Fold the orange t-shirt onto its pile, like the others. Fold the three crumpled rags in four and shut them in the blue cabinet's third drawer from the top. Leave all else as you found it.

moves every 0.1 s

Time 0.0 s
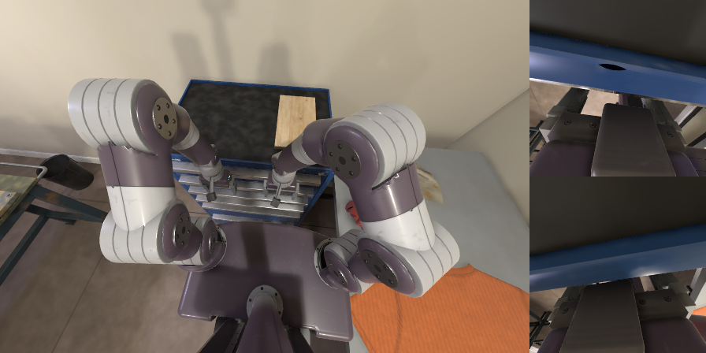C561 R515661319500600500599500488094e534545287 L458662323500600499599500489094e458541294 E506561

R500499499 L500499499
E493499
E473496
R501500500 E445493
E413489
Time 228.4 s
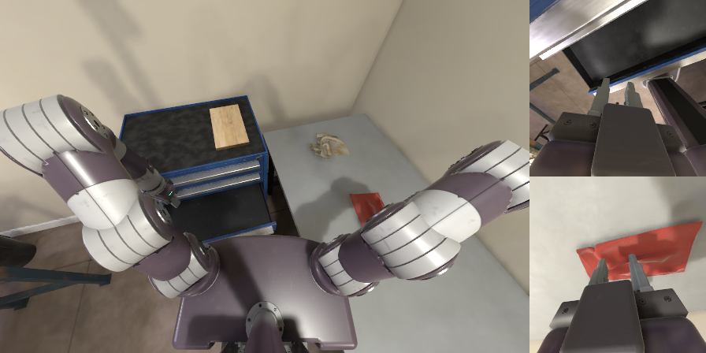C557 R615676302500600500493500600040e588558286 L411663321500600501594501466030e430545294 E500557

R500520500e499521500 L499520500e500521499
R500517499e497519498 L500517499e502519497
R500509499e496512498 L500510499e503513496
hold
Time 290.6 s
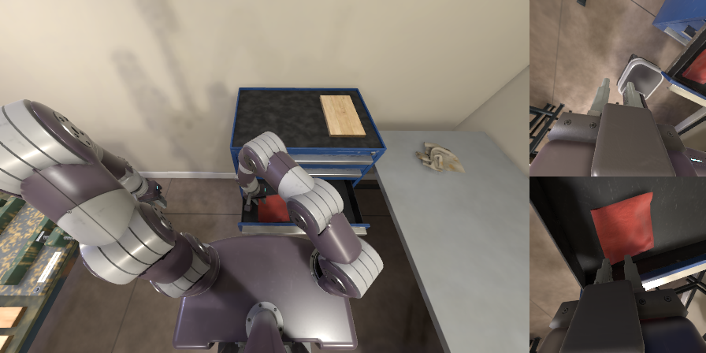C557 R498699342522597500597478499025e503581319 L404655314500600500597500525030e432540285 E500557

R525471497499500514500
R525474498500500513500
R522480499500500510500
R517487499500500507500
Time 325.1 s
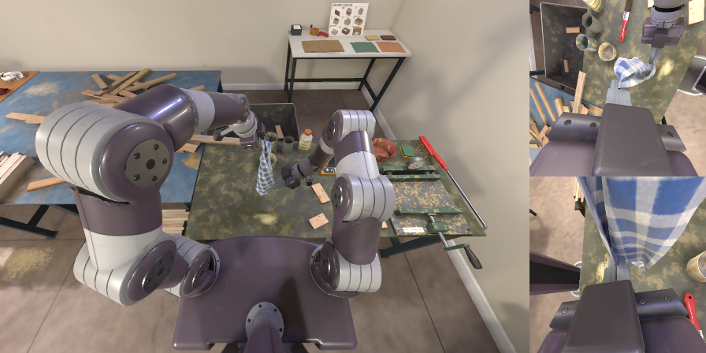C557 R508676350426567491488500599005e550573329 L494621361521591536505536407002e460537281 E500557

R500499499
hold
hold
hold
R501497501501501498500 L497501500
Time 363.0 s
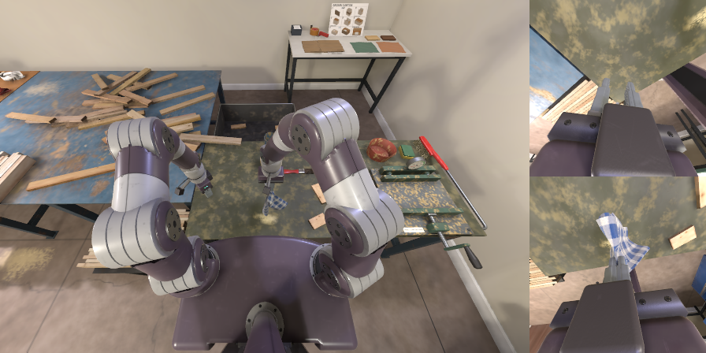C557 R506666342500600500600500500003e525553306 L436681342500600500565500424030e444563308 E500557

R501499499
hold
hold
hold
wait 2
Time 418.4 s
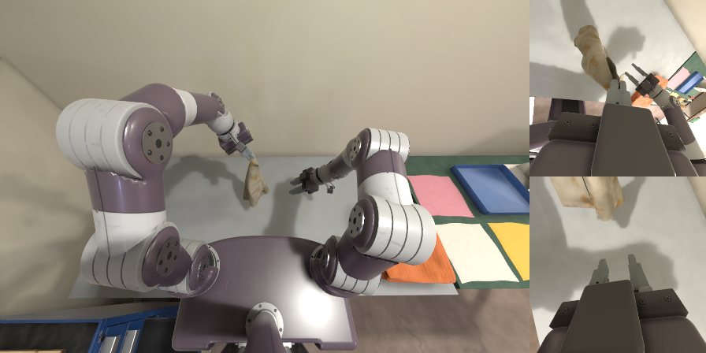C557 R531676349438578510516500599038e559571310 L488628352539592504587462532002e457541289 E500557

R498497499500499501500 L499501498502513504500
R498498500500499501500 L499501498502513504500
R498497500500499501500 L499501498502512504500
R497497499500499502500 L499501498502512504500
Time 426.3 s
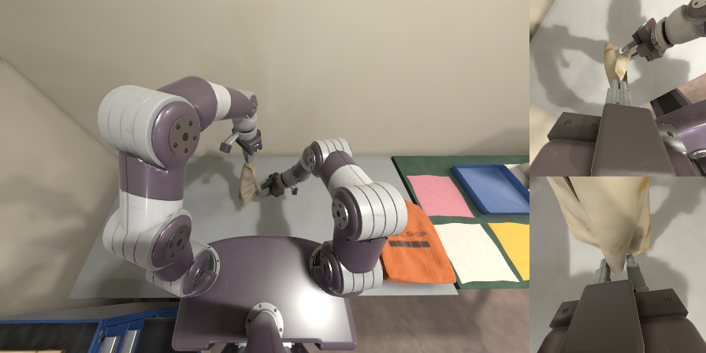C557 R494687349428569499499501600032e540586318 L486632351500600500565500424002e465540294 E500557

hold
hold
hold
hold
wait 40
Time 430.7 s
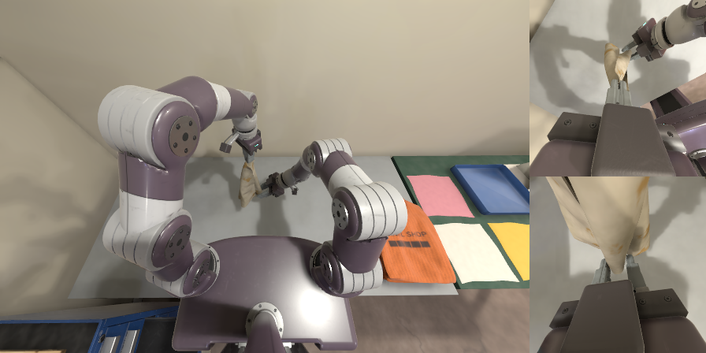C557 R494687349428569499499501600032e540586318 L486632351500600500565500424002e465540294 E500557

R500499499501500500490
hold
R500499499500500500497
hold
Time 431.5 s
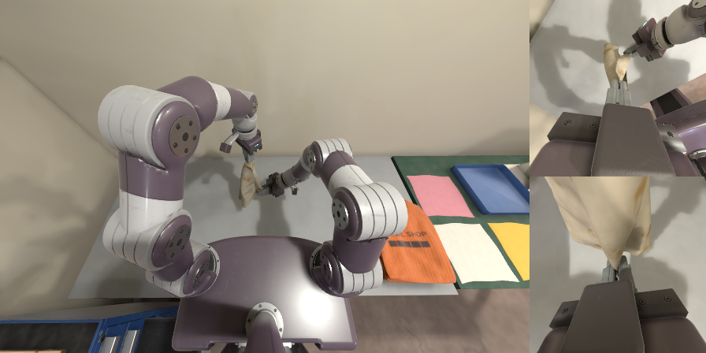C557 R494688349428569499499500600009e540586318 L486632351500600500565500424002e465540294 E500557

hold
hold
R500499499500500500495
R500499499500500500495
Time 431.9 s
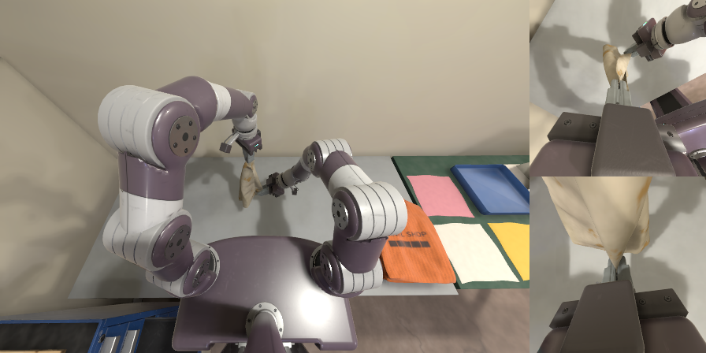C557 R494688349428569499499500600006e540586318 L486632351500600500565500424002e465540294 E500557

hold
hold
hold
hold
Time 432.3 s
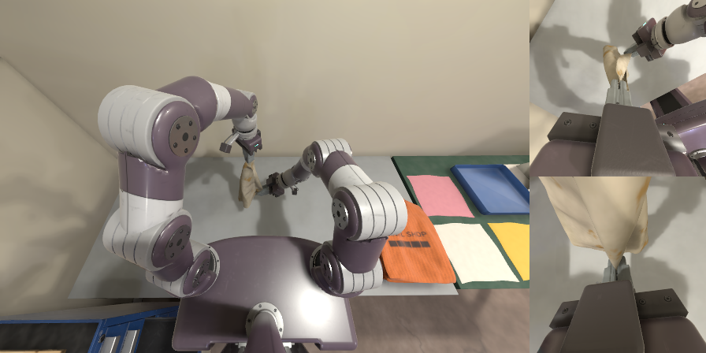C557 R494688349428569499499500600006e540586318 L486632351500600500565500424002e465540294 E500557

hold
hold
hold
hold
hold
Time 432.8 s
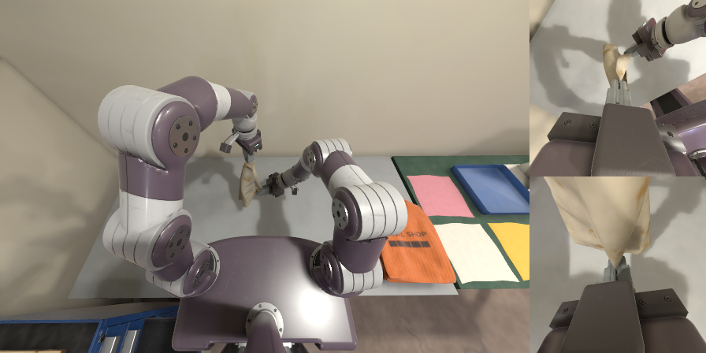C557 R494688349428569499499500600006e540586318 L486632351500600500565500424002e465540294 E500557

hold
hold
hold
hold
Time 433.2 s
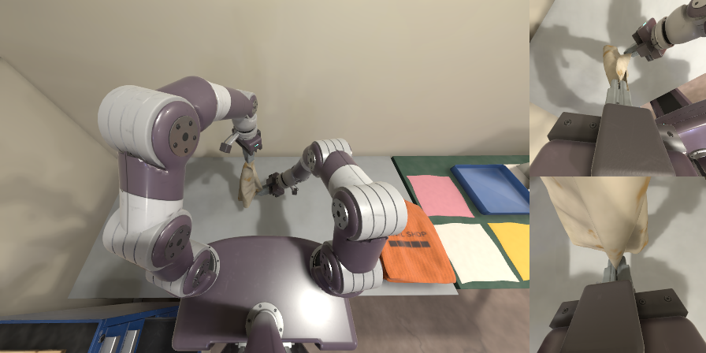C557 R494688349428569499499500600006e540586318 L486632351500600500565500424002e465540294 E500557

hold
hold
hold
hold
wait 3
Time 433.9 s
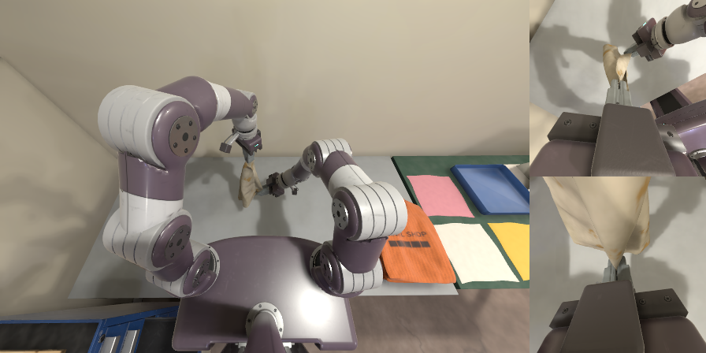C557 R494688349428569499499500600006e540586318 L486632351500600500565500424002e465540294 E500557

R501497499500500499500 L500499498500503500500
R504494499501500498500 L499499498500506500500
R506491498501500497500 L497499497500509500500
R508489498500500496500 L497500497500512500500
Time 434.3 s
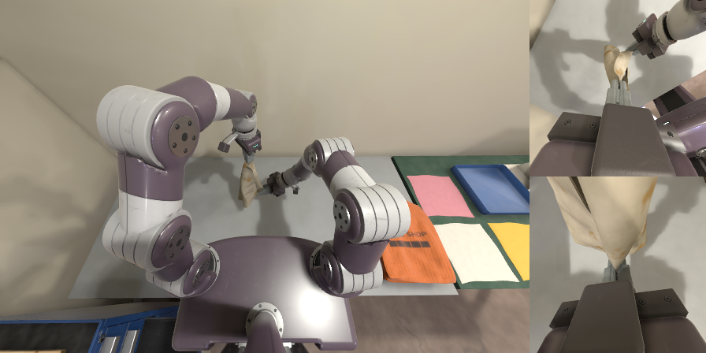C557 R495686348430571500499500600006e540583317 L486632351500600500559500419002e465540294 E500557

R509487498500500495500 L497500496500514500500
R509487497500500494500 L496500496500514500500
R510488497500500494500 L496500496501514500500
R509488497500499495500 L496501496501514500500
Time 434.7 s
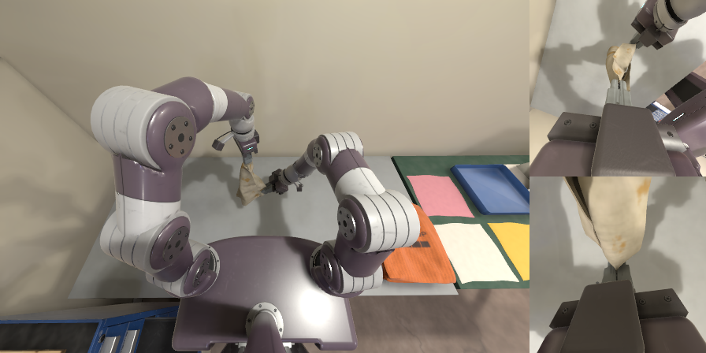C557 R499681348436577500499500600006e541576314 L484632350500600500542500409002e464540293 E500557

R509488498500499495500 L497501497500514501500
R509489497500500495500 L497501497500514501500
R509489498500500495500 L497501496500514500500
R509489498500500494500 L496501496500514500500
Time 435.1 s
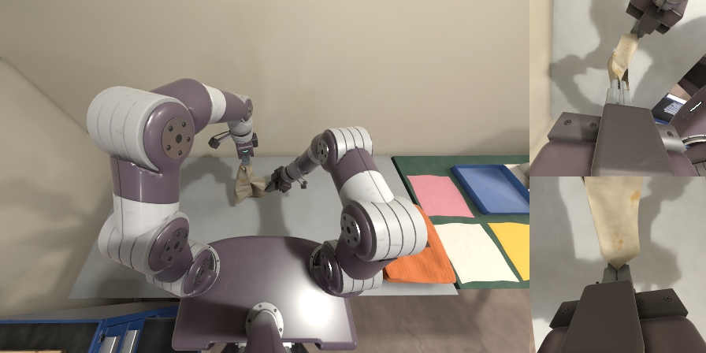C557 R503676347441581500499500600006e542570312 L483633349500600500522500402003e464540292 E500557

R508489497500500494500 L496501496500514500500
R508489497500500495500 L497502496500514500500
R508490497500500495500 L497502496500514500500
R508490497500500495500 L497502496500514500500
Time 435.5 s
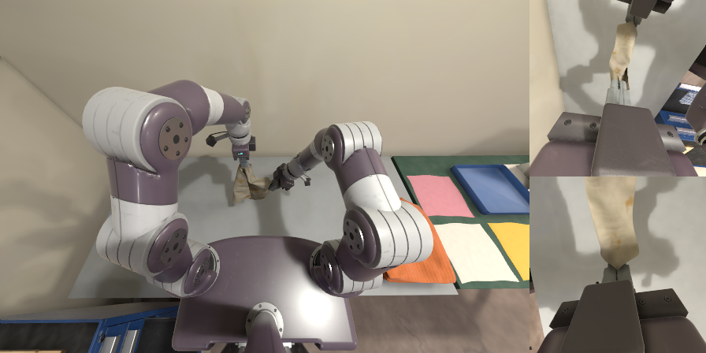C557 R507672346448585500499500600006e542565309 L481634348500600500501500400003e463539292 E500557

R507491497500499495500 L496502496501514500500
R507491497500499495500 L496502496501514500500
R507492496500500494500 L497502496500514501500
R507492496500500494500 L497503496500514501500
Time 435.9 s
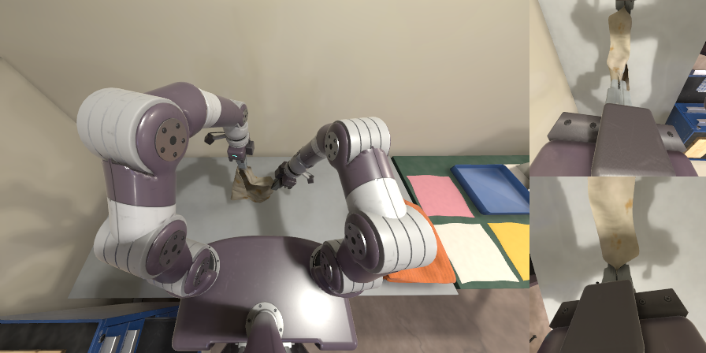C557 R510668345455589500499500600006e542560306 L480635347500600500480500402003e463539291 E500557

R507492497500500495500 L497503496500514500500
R507493497500500495500 L497502496500514500500
R507493497500500495500 L497502495501515500500
R506494497501500495500 L497503495501514500500
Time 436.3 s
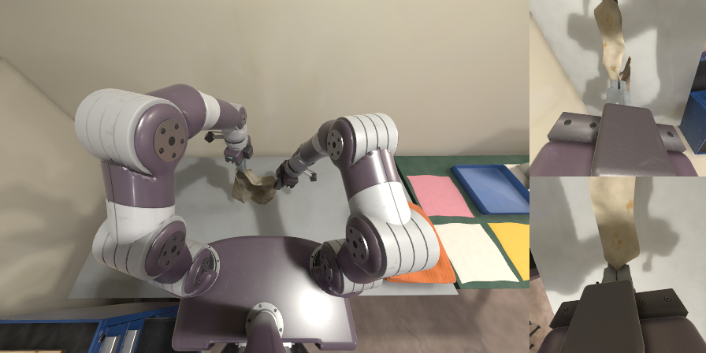C557 R513665344462592500499500600006e542557304 L479637345500600500460500409003e462539290 E500557

R506494497501500494500 L497503496501514501500
R506494497501500494500 L497503496501514501500
R506494496501500495500 L497504496501514501500
R506494497501500495500e500496495 L497504496501514501500e500497501
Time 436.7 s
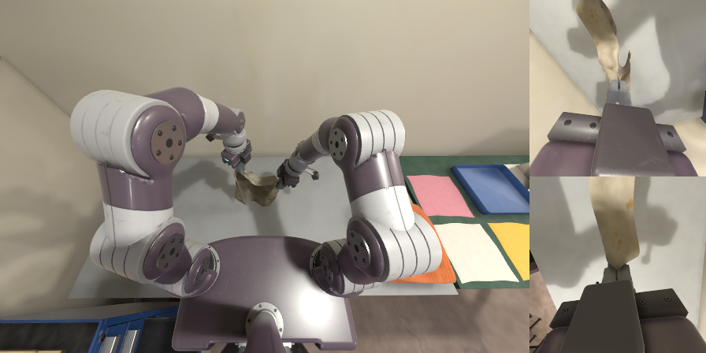C557 R516663343469595501499498600006e541553301 L478638344499600501442501419003e462539290 E500557

R506494496501500495500e498492496 L497505496501514501500e500498501
R506494496502500495500 L497505496502514501500
R506495496501500495500 L497505496502514501500
R505495496501500495500 L497505495501514501500
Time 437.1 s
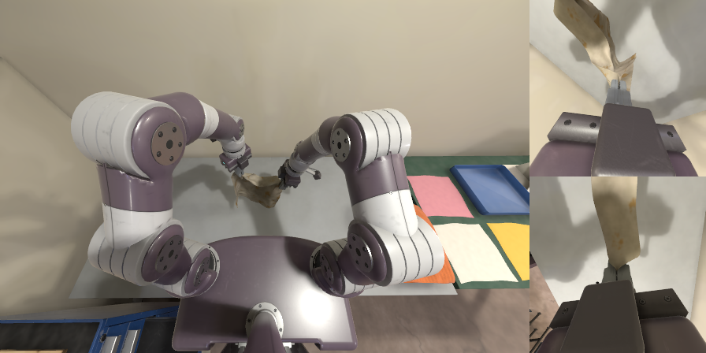C557 R519662342476597503499497600006e540551299 L476642343498600504426501433003e462539289 E500557

R505495496501500494500 L497506495501514500500
R505495496502500494500 L497506495501514500500
R505495496502500495500 L498507495501514501500
R505495496501501495500 L498507495501514501500
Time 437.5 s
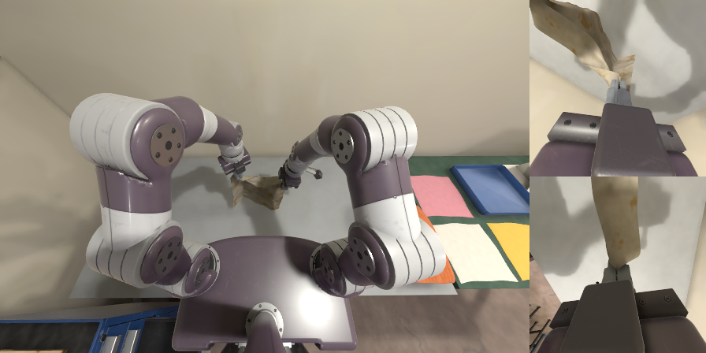C557 R521660341484599505499494600006e540549297 L475645341499600505414501450003e462540289 E500557

R505495496501501495500 L498507495502514501500
R505496496501500495500 L497507495502514501500
R505496496501500495500 L497507495501515501500
R505497495501500494500 L497507496501514500500
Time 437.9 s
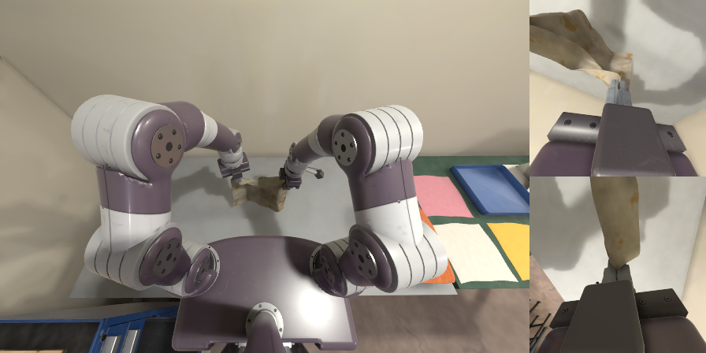C557 R523659340491599507499493600006e539547295 L474648339499600507405501469003e461540289 E500557

R504497496501500494500 L498508495501513500500
R503497496501500495500 L498507495501513501500
R503498497501500497500 L499505496501511501500
R502499497501500498500 L499504497501507501500
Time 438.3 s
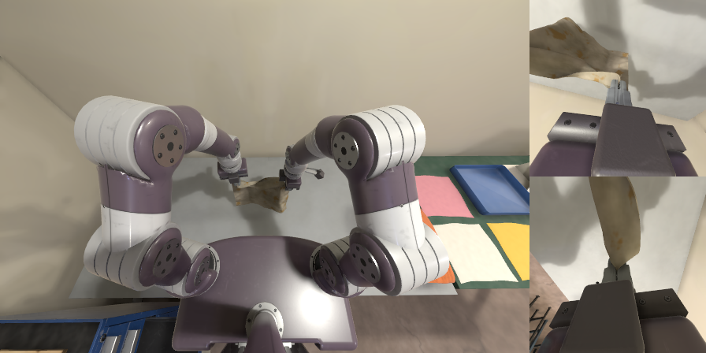C557 R525658338498600508499492600006e538546293 L473651338500600508401501487003e461541290 E500557

R501499498 L500502498501503500500
R500499499500500499500 L500500498
R500499499
hold
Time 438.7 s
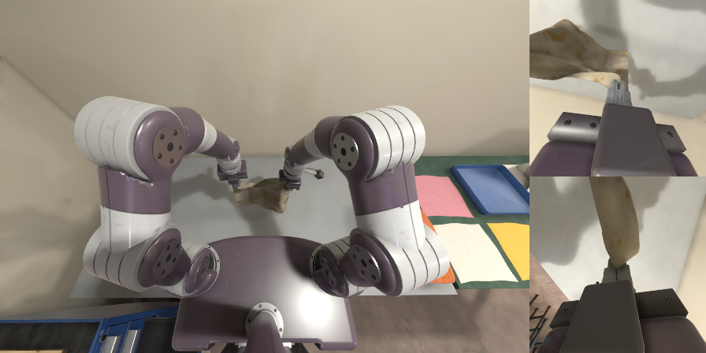C557 R525658338500600508499492600006e538546293 L473652338500600509401501490003e461541290 E500557

hold
hold
L500499499500501500500
hold
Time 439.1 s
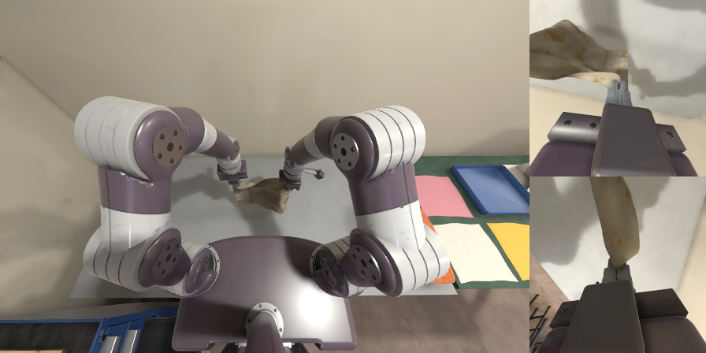C557 R525658338500600508499492600006e538546293 L473652338500600509400501490003e461541290 E500557

L500500499
R501499499 L499502499
R503498499 L497504499
R505496499 L495507499
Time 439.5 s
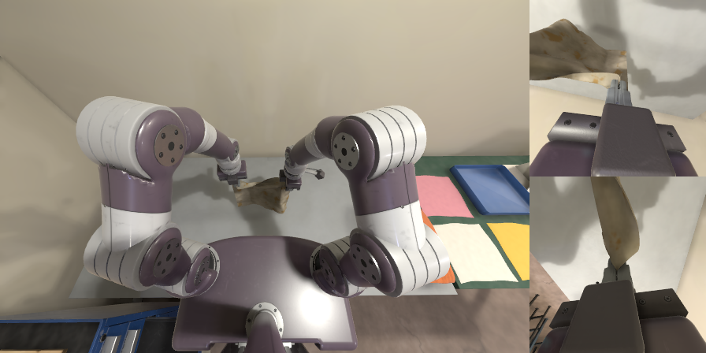C557 R525658338500600508499492600006e538546293 L473653338500600509400501491003e461541290 E500557

R505496499 L495509499
R505496499 L495509499
R504497499 L496506499
L497503499
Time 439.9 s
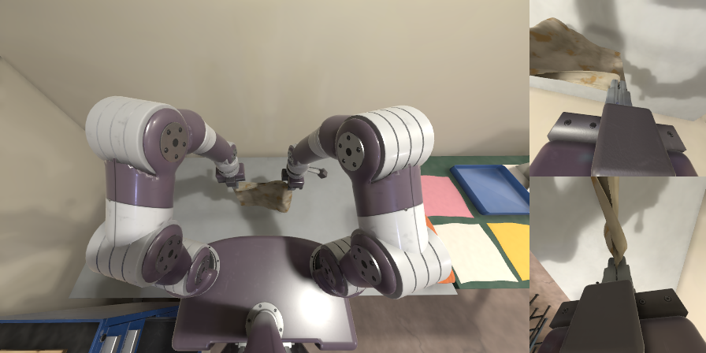C557 R527656338500600509499491600006e539545292 L471657338500600509400501491003e461543293 E500557

hold
hold
hold
hold
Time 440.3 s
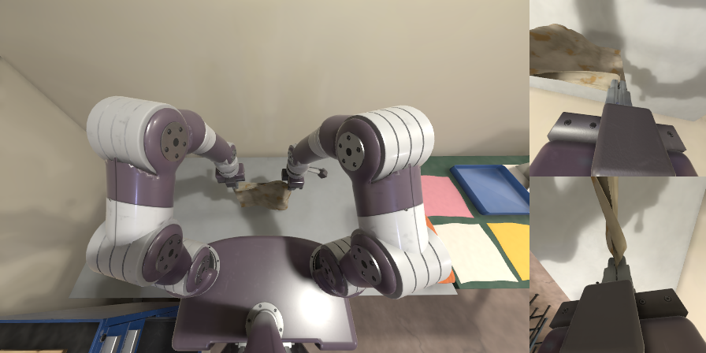C557 R527656338500600509499491600006e539545292 L471657338501600509400501491003e461543293 E500557

hold
hold
hold
hold
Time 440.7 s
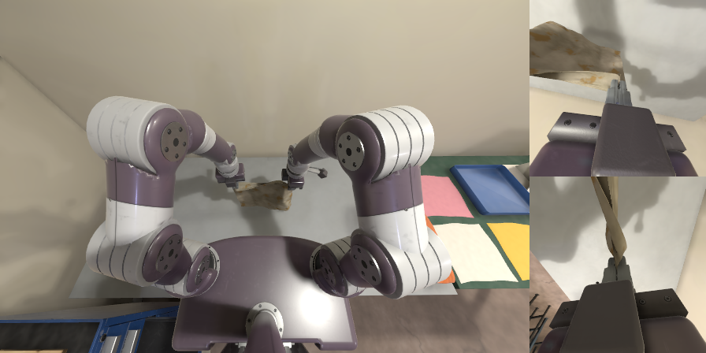C557 R527656338500600509499491600006e539545292 L471657338501600509400501491003e461543293 E500557

hold
hold
hold
hold
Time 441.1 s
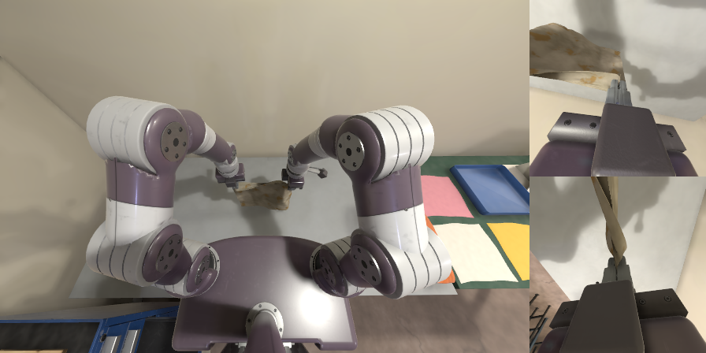C557 R527656338500600509499491600006e539545292 L471657338501600509400501491003e461543293 E500557

hold
hold
hold
hold
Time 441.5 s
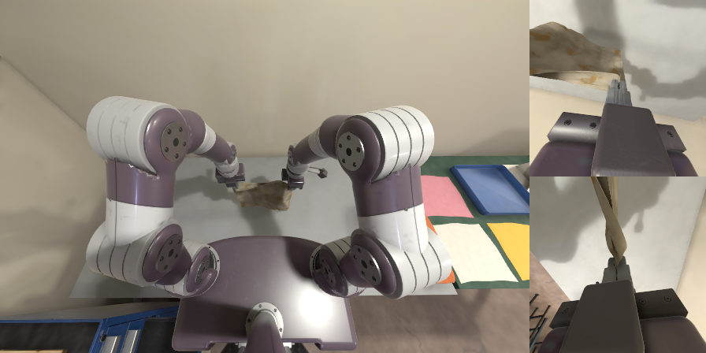C557 R527656338500600509499491600006e539545292 L471657338501600509400501491003e461543293 E500557

R501504500 L500505500
R500510502 L500511502
R499517505 L501517505
R498522508 L501521508
